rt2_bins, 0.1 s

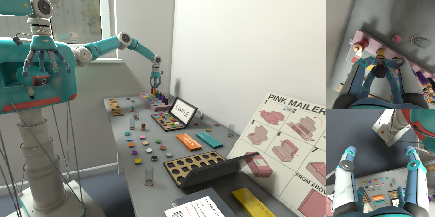R 288 26 307, 0 0 -100, 0 100 0, 126, tips 0 -73 123, 72 0 123, 0 72 123, -72 0 123. L 127 825 114, -2 0 -100, 67 74 -1, 15, tips 0 13 122, 13 0 122, 0 -15 122, -15 0 122. Base. Camera 1032 -212 402, -58 74 -33, 78 63 4

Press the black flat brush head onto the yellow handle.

0 128 128 128 128 128 128 0 128 128 128 128 128 128 128 128 128 128 128 128 128 129 127 128 128 128 255 128 128 128 128 128 128 128 128 128 128 128 128 128 128 128
